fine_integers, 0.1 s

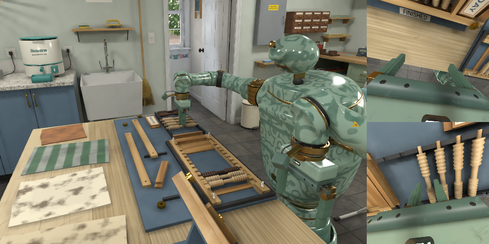R 404 -434 932, 0 0 -100, 0 -100 0, 30. L 415 378 1040, 0 0 -100, 0 -100 0, 110. Base. Camera 803 748 1420, -30 -88 -37, -94 33 -1
40401,-43361,93203,31381,-30,46,3042,41453,37793,103996,31366,-35,-43,11000,0,0,0

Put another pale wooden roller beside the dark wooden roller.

40374,-43296,91456,31397,-25,71,3042,41471,37809,103982,31367,-34,-46,11000,1,-13,-1
